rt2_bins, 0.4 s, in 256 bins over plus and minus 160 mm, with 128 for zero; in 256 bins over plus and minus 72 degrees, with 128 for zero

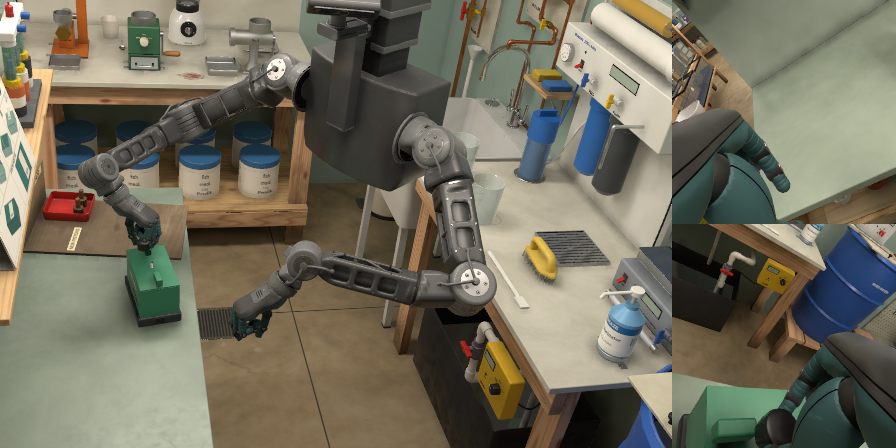R 460 -295 168, -1 0 -100, -54 84 0, 16, tips 15 25 124, 15 66 125, 7 45 63, -10 42 56. L 503 150 190, 1 0 -100, -90 44 -1, 16, tips 15 -25 124, 16 -68 125, 6 -43 74, -10 -40 66. Base. Camera 1422 1078 1342, -66 -52 -54, -68 73 12

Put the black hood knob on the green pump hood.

0 132 156 122 128 128 175 254 128 128 128 128 128 128 128 128 128 128 128 128 128 128 128 128 128 128 213 128 128 128 128 128 128 128 128 128 128 128 128 128 128 128
